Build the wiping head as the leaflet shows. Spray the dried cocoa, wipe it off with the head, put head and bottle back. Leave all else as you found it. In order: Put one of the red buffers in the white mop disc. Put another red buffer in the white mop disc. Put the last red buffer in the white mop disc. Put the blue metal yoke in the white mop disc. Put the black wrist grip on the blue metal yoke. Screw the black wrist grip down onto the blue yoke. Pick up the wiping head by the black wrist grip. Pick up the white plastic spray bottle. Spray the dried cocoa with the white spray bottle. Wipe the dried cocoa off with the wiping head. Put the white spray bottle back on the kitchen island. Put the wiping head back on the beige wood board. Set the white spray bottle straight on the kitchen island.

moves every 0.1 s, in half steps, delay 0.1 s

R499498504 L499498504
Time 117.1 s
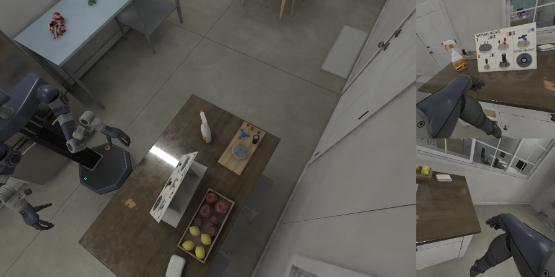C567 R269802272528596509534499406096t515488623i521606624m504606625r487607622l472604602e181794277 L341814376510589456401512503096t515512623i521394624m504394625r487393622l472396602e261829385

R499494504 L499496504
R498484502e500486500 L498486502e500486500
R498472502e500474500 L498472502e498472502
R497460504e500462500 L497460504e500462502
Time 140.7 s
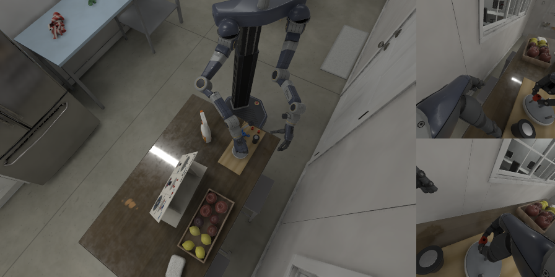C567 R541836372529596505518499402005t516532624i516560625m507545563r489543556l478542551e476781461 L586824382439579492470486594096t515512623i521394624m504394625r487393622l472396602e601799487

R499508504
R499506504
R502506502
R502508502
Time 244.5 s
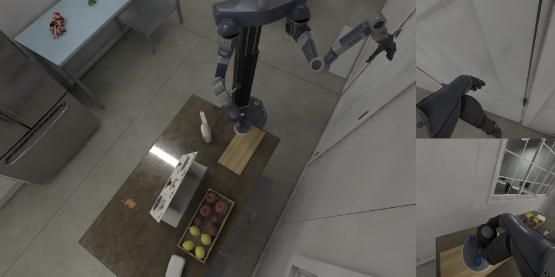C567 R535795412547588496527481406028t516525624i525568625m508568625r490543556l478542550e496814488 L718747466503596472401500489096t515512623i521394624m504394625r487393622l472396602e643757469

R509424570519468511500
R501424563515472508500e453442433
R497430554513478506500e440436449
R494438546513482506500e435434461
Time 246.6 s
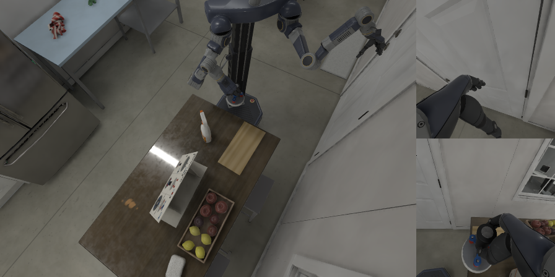C567 R520770443535591524556501417028t516525624i525568625m508568625r490543556l478542550e457790481 L704747479504596472401500488096t515512623i521394624m504394625r487393622l472396602e626757482

B463464505
B460461506
B457458507
Rt506541481m497478490 B455455507
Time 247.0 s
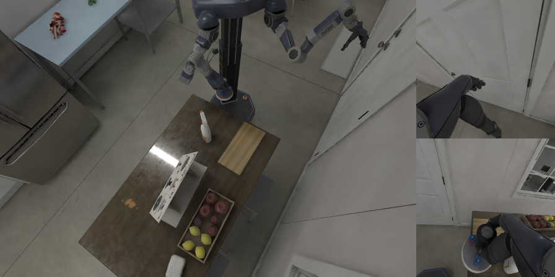C567 R502770454534591525557501418028t516525624i525568625m508568625r490543556l478542550e437790492 L685747494504596472401500486096t515512623i521394624m504394625r487393622l472396602e606757496

B453453507
B451452507
Rm500480491 B450451507
B449451507
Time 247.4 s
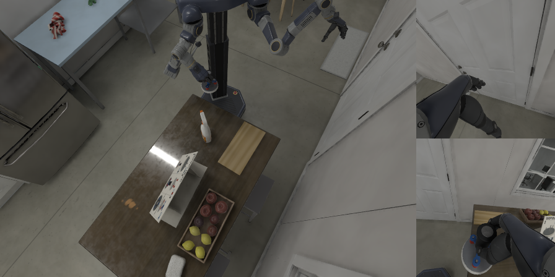C567 R479770469534591525559501419027t519525624i524568625m505567625r490543556l478542550e412790505 L660747513505596472401500484096t515512623i521394624m504394625r487393622l472396602e582757513

B449451508
B450450508
B450451508
Rt502541481 B451452507
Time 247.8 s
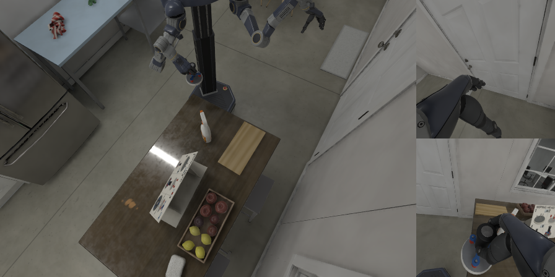C567 R454770484533591526561500421027t519525624i524568625m506567625r490543556l478542550e387790519 L634747532505596472402500481096t515512623i521394624m504394625r487393622l472396602e556757531

B453454507
B455455507
B457458506
B459460506
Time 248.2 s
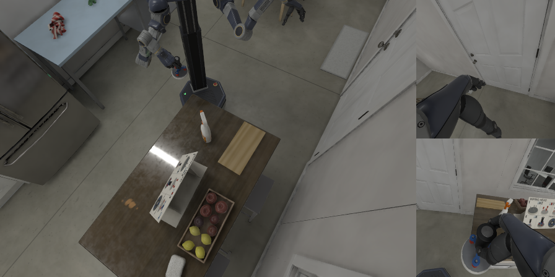C567 R430770498533591527563500422027t518525624i524568625m506567625r490543556l478542550e363790530 L609747549506596472402500479096t515512623i521394624m504394625r487393622l472396602e532757546

B462463506
Rt501541482 B466467505
B470471504
B473474504
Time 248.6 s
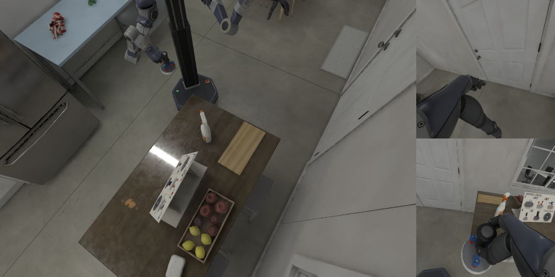C567 R411770508532591527564500423027t518525624i524568625m506567625r490543556l478542550e345790539 L590746562507596473403500478096t515512623i521394624m504394625r487393622l472396602e513757557

B477477504
B482482503
B487487502
B491491501
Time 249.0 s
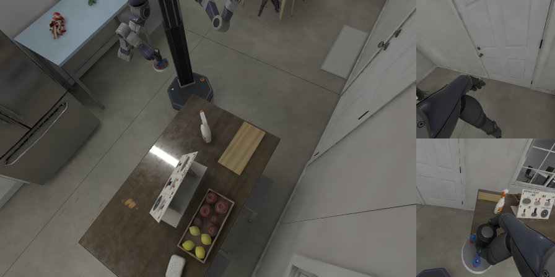C567 R400770513532591528565500424027t517525624i524568625m506568625r490543556l478542550e335790543 L578746570507596473403500477096t515512623i521394624m504394625r487393622l472396602e503757563

B495495501
B499498501
B503496500
B507491501
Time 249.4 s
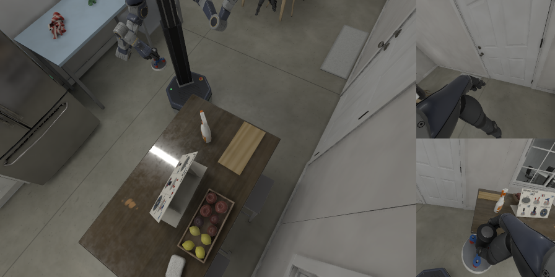C567 R399770514532591528565500424027t517525624i524568625m506568625r490543556l478542550e334790543 L577747571507596473403500476096t515512623i521394624m504394625r487393622l472396602e501757563

B510486502
B513482502
B515477502
B518473502
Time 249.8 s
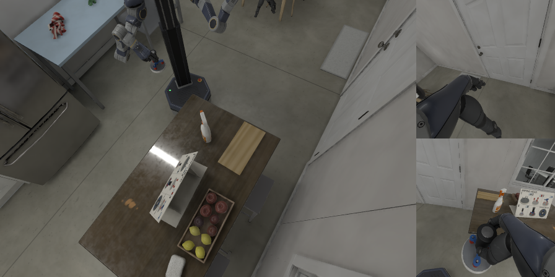C567 R395770507531591528565501424027t517525624i524568625m506568625r490543556l478542550e329790535 L573747565507596473403500476096t515512623i521394624m504394625r487393622l472396602e496757556

B521469503
B524466504
B526462504
B528459504
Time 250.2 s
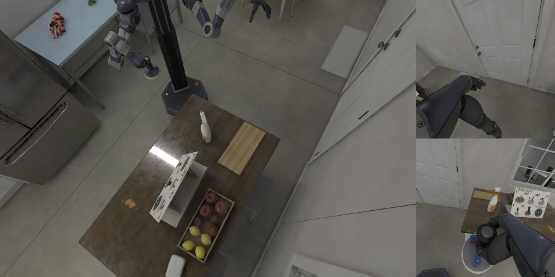C567 R386770493531591528566500425027t517525624i524568625m506568625r490543556l478542550e319790519 L563747553507596473403500475096t515512623i521394624m504394625r487393622l472396602e487757542

B531455504
B533452505
B535450505
B536448505
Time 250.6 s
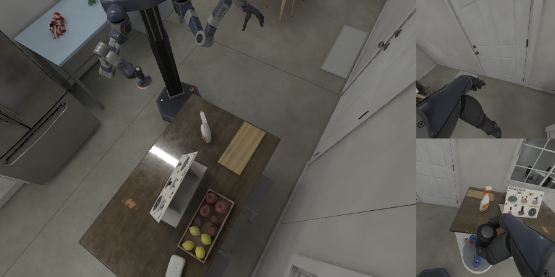C567 R374770472531591529567501426027t517525624i524568625m506568625r490543556l478542550e306790496 L550747534508596473404500474096t515512623i521394624m504394625r487393622l472396602e473757522

Rt502541482 B537445505
B538444506
B540443506
B541442506
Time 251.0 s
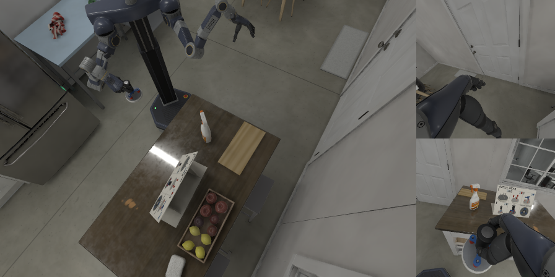C567 R360770447530591529569500427027t516525624i524568625m506568625r490543556l478542550e291790470 L534747512508596473404500472096t515512623i521394624m504394625r487393622l472396602e458757498

B541441506
B541440506
B541440506
B541441506
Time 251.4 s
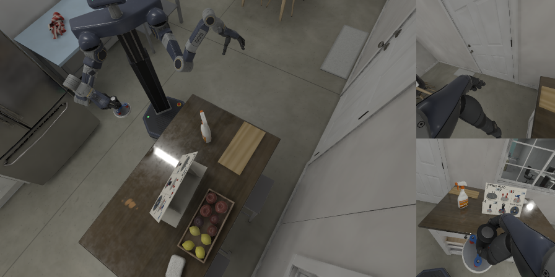C567 R345770419530591530570501428028t515525624i524567625m506568625r490543556l478542550e276790441 L518747488509596473405500470096t515512623i521394624m504394625r487393622l472396602e442757472

B540442506
B539443506
B538444506
B537446506
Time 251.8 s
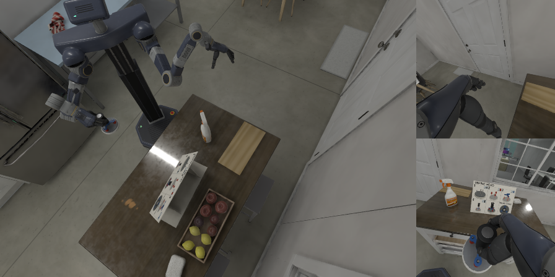C567 R330770392529591530571501430028t515525624i524567625m506568625r490543556l478542550e261790413 L503747464509596473405500468096t515512623i521394624m504394625r487393622l472396602e427757448

B536448505
B535450505
B533453505
B530456504
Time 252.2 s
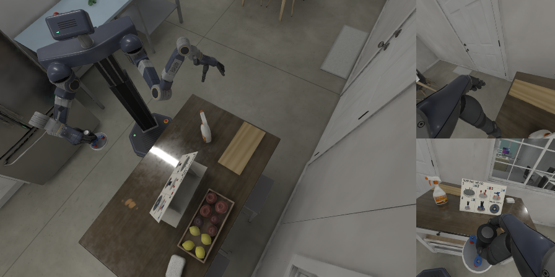C567 R318770368529591531572500431028t515525624i524567625m506568625r490543556l478542550e249790388 L489747442510596474406500467096t515512623i521394624m504394625r487393622l472396602e414757425

B528459504
B526462504
B523466504
B520470503
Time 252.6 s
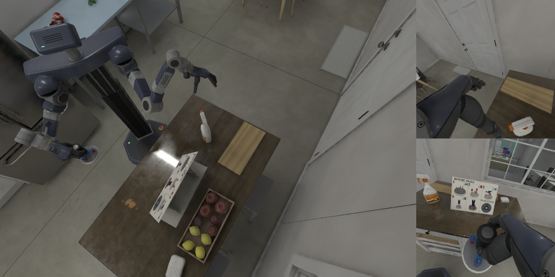C567 R309770349528591531573500432028t515525624i524567625m506568625r490543556l478542550e240790369 L479747426510596474406500466096t515512623i521394624m504394625r487393622l472396602e405757408

B518474502
B515479502
B512483502
Rt505541481 B509487502
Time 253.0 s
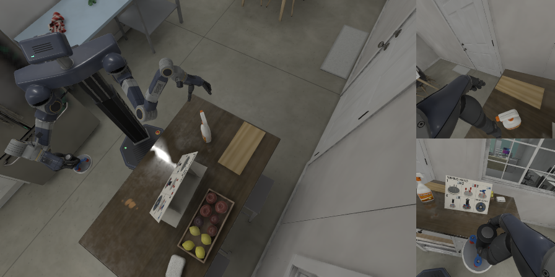C567 R304770337528591532574501432028t515525624i524567625m506568625r490543556l478542550e235790358 L473747415510596474406500465096t515512623i521394624m504394625r487393622l472396602e400757398

B506491501
hold
hold
hold
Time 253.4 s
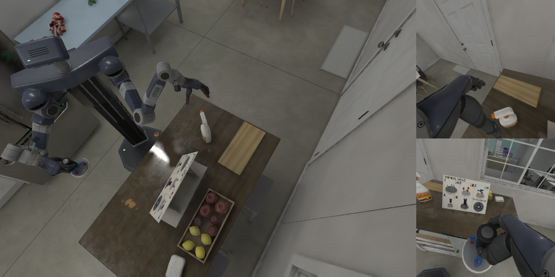C567 R302770334528591532574501433027t515525624i524568625m506568625r490543556l478542550e234790356 L471747412510596474406500465096t515512623i521394624m504394625r487393622l472396602e398757396

hold
hold
hold
hold
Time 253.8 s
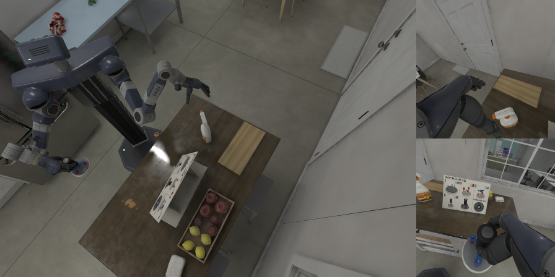C567 R303770334528591531574501433027t515525624i524568625m506568625r490543556l478542550e234790356 L472747413510596474406500465096t515512623i521394624m504394625r487393622l472396602e398757396

hold
hold
hold
R500502502 L499504504
